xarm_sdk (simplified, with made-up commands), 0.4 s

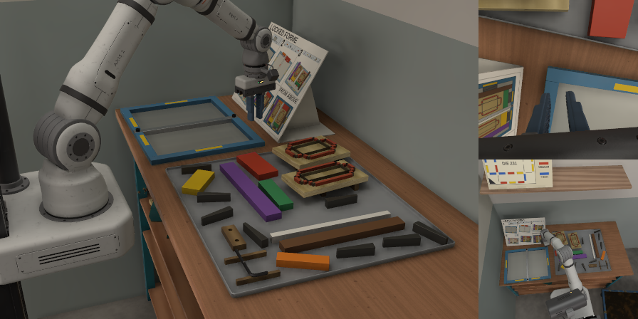R 602 207 95, -1 1 -100, -97 -23 0, 20. Base. Camera -35 -1199 692, 35 83 -43, 92 -39 -1
arm.set_servo_cartesian([602.3, 206.9, 95.0, 179.8, 0.4, -76.8])
arm.set_gripper_position(153)
base.move(0.0, 0.0, 0.0)

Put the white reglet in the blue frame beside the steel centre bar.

arm.set_servo_cartesian([596.1, 102.3, 102.0, 179.6, 0.5, -61.6])
